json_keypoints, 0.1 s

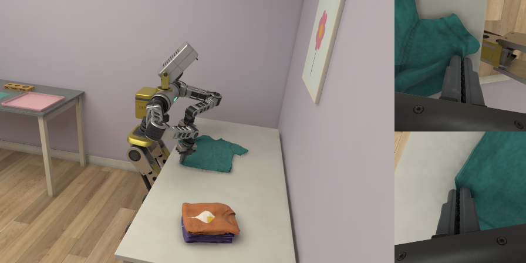R 232 -253 802, -23 9 -97, 70 71 -10, 3. L 175 35 807, -23 6 -97, -95 22 23, 2. Base. Camera 530 -1844 1735, -13 90 -41, 98 18 8
{"right": {"points": [260.2, -264.1, 918.5, 224.3, -261.4, 803.4, 240.2, -245.3, 801.1]}, "left": {"points": [201.8, 27.8, 923.5, 164.3, 37.0, 809.4, 185.3, 32.2, 804.2]}, "base": [0.0, 0.0, 0.000]}

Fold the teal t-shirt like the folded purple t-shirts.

{"right": {"points": [259.7, -273.7, 917.8, 221.0, -272.3, 803.7, 236.0, -256.9, 800.9]}, "left": {"points": [199.1, 20.9, 923.7, 162.2, 30.0, 809.4, 182.8, 25.1, 804.4]}, "base": [-0.1, 0.0, 0.000]}
